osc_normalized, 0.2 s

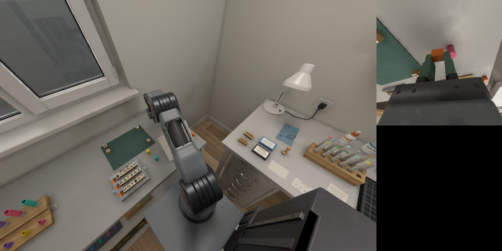R 616 -162 77, -1 0 -100, -20 -98 1, 23. Base. Camera -3 113 742, 48 -45 -75, -69 -73 0

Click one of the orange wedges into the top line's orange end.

[-0.125, 0.307, 0.014, -0.016, 0.020, -0.245, 0.70, 0.000, 0.000, 0.000]
